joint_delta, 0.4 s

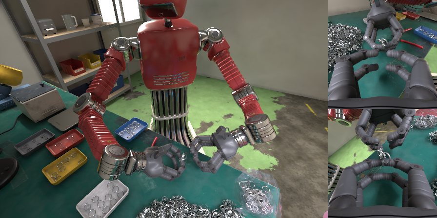R joints 76 31 -58 65 -60 79 -151, 635 -79 721, -18 85 -49, 96 4 -28, 0, tips 18 -6 130, 18 8 130, -18 6 131, -18 -5 131. L joints 64 15 -37 73 -85 72 -148, 647 -39 740, -1 -91 -41, -100 -1 5, 15, tips 18 16 131, 18 -16 131, -18 -16 131, -18 16 131. Torso joints 212. Camera 979 -168 1207, -81 10 -58, 17 98 -6

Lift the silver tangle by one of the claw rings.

R455527525542547477545500t500512492i500481486m500479484r500521485 L451506512562494446542501t500500500i500499500m500499500r500501500
